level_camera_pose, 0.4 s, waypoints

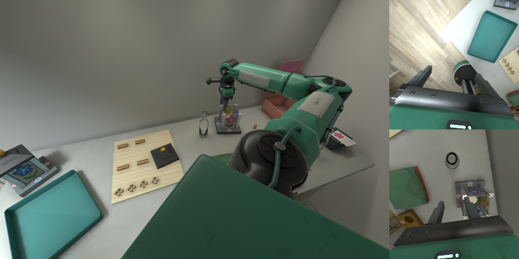R 162 472 673, 0 100 1, -12 -1 99, 50. L -660 258 -110, 0 100 0, 55 0 84, 110. Base. Head -57 44. Camera 720, 0 70 71, 100 0 0
R540618418500600501488499599050 L335564223500600500555500584110 B500500500 E500500

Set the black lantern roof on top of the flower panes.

R508620401500600500474500597050
